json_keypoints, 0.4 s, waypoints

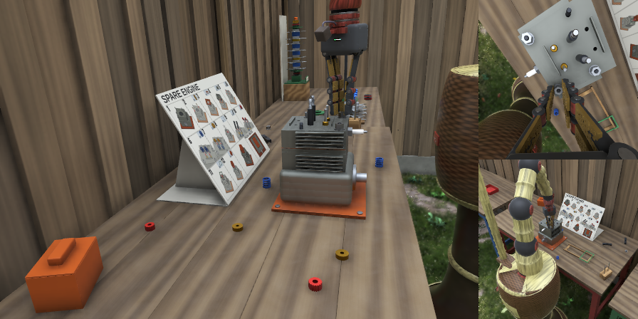R 446 217 204, 0 0 -100, 89 -45 0, 16. Base. Camera 405 1088 381, 31 -89 -33, -95 -31 -7
{"arm": {"points": [446.4, 217.3, 324.5, 429.9, 225.5, 204.6, 461.9, 209.3, 204.4]}, "base": [0.0, 0.0, 0.000]}

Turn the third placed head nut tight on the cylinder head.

{"arm": {"points": [445.5, 216.8, 324.3, 436.1, 227.1, 204.3, 454.9, 206.0, 204.3]}}
